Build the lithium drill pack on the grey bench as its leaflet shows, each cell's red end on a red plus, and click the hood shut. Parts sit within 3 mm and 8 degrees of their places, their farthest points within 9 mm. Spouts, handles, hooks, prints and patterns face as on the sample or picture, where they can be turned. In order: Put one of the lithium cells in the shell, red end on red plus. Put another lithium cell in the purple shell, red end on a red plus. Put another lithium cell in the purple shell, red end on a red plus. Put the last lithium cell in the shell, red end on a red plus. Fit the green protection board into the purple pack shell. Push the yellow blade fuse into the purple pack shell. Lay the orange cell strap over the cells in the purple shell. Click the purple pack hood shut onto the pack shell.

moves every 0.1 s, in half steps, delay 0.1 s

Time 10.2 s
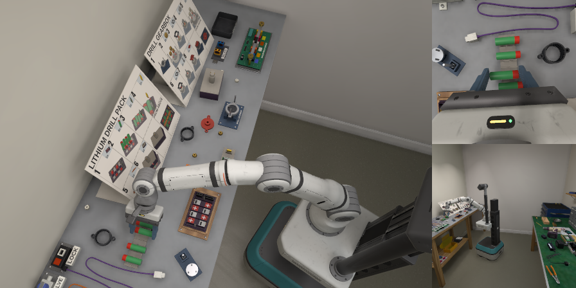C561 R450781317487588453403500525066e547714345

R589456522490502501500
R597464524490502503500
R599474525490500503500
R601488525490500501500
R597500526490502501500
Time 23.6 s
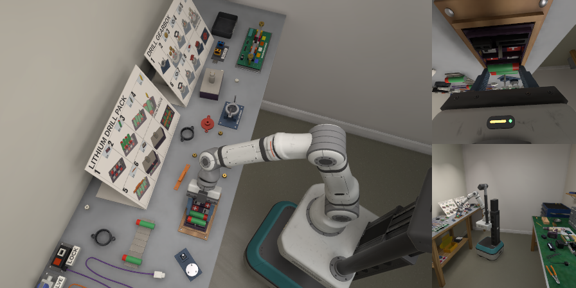C561 R494789335482578440596501472066e579690355

R502502500500500498500
hold
hold
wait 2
R500494500
R498486498
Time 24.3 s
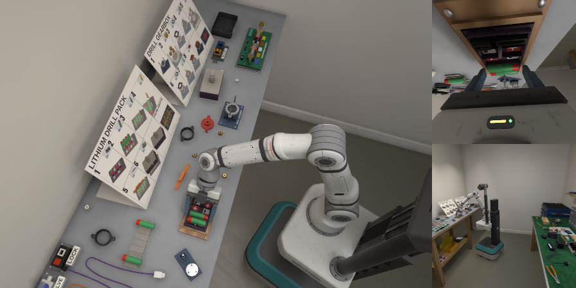C561 R494789335482578441596500472081e579690355

R493470495
R483460488500500500509
R465452476
R445450462
R428456450498500500500
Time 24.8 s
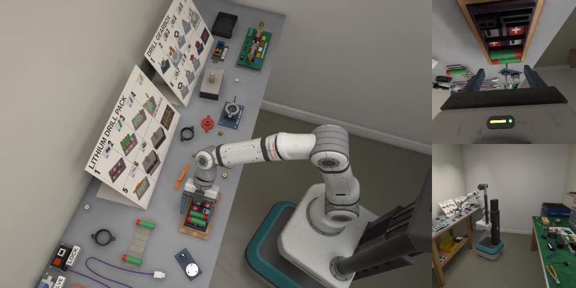C561 R490781332482578441596500472090e580689353

R417464441496498500500
R410474435
R408480434
R406490434496500502500
R406498434
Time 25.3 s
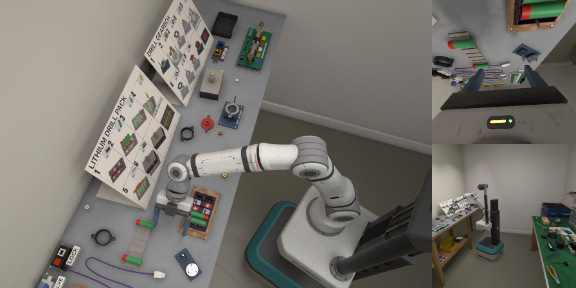C561 R469772316483578439596500473090e566697348

R406508436496498502500
R413514437
R424522446496500500500
R437524457
R457522473498500502500
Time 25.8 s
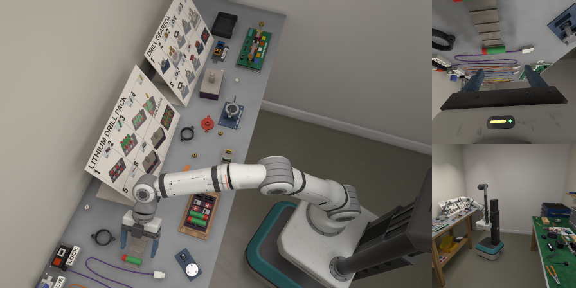C561 R445774300484576437597499474090e546715342

R476514483
R491504493
R498502498
hold
hold
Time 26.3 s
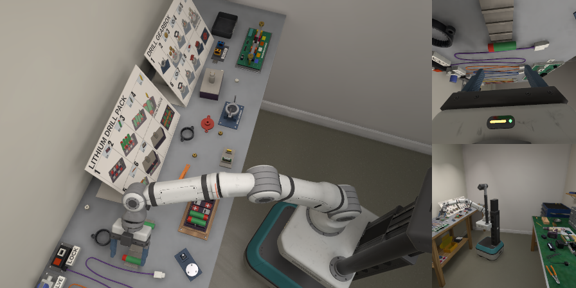C561 R439778296483576437597500474090e540722340

R500504504
R501514508502500500497
R504528514506500497500
R506538515510500497500
R506544517510500499500
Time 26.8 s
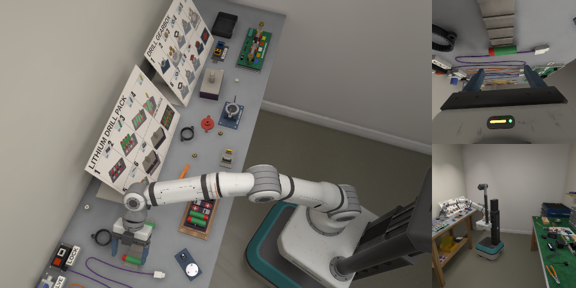C561 R439781297484577438597500474087e540722340

R506546515508500499500
R503542510506500497500
R500534504
R500522500
R502512500
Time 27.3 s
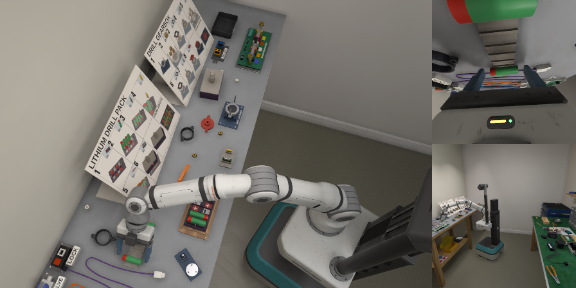C561 R440792300485581443597500474087e539724340

R502506500
R500502500
hold
R500500500500500500467
hold
hold
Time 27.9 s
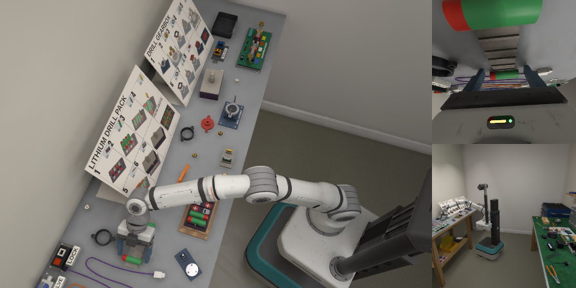C561 R440794300485581443597499474087e539725340

hold
hold
hold
hold
hold
R500492500
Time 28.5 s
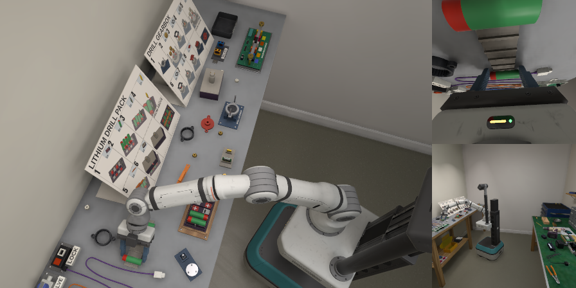C561 R440794300485581443597500474066e539725340

R502484502500500502500
R507470505500496504500
R513460511503488508500
R522454520504476518500
R535456526507464527500
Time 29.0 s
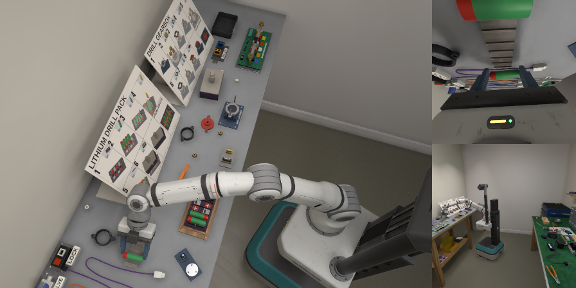C561 R442787302485581443598504480066e541721341

R544460533508452533500
R546468537510444537500
R547476539511442541500
R546480537511442541500
R544482535511442541500
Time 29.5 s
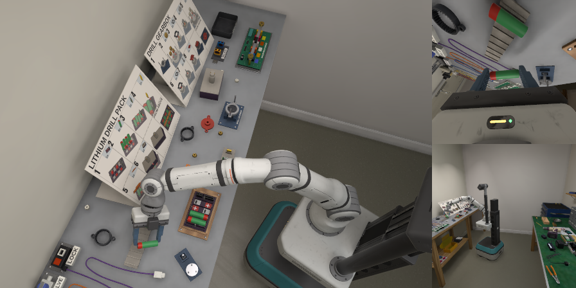C561 R454779311484580442589537527066e551709345

R542486534511442541500
R542486534511442541500
R542486534511442543500
R542488534511442543500
R542490534513444541500
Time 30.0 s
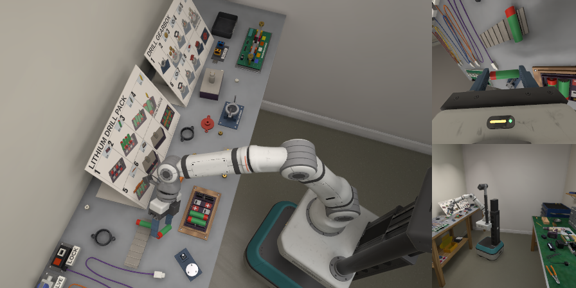C561 R465775320483579442543559568066e561700349

R542492534513444541500
R542494532511442541500
R542494534511442543500
R542496534513442543500
R542498534513442543500
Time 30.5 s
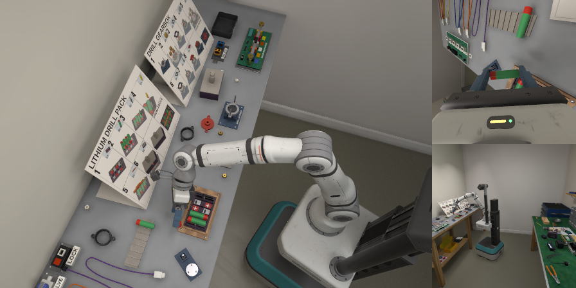C561 R476773329483579441480556581066e571694352

R542500534513442541500
R544504535513444541500
R546504535511444543500
R546508537511444543500
R544512537513446541500
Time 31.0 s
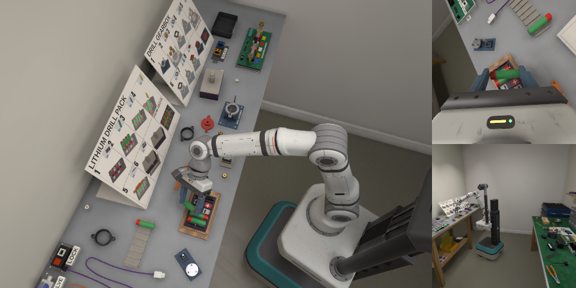C561 R488774338482579441425528560066e580689355

R542516534510452535500
R537518528509460529500
R526516521506472519500
R515508512503484512500
R507504505
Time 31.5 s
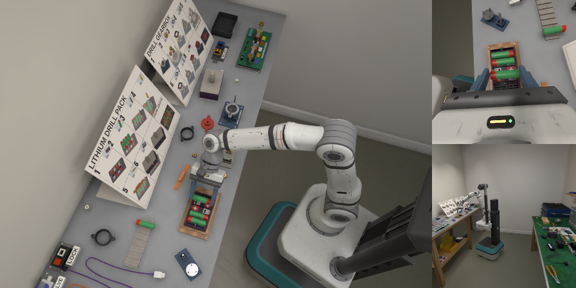C561 R497778346482578441405502530066e585687357

R502502502502498502500
hold
hold
R500510500
R500522500
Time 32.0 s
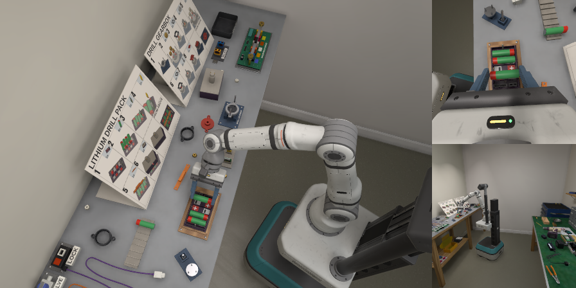C561 R497779346482579441404500529066e585687358

R500532500498500500500
R500534500
R500528500
R500520500
R502518500
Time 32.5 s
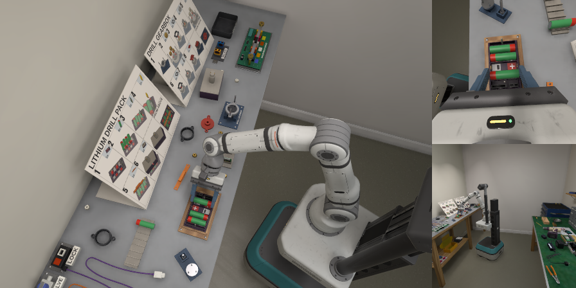C561 R497786346482578440404500529066e582689359

R500518500
R500520500
R500522498
R500522498
R500526498
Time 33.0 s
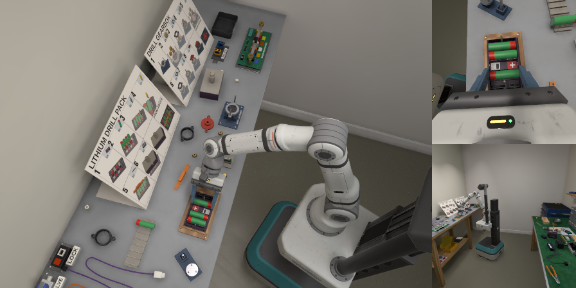C561 R497789346481578440404499529066e580689359

hold
hold
R500514498
R500504500504500498515
R500502500
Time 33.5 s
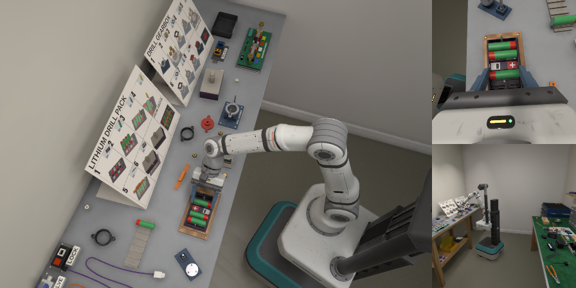C561 R497789346482578440404499529066e580690360

hold
hold
hold
hold
hold
hold
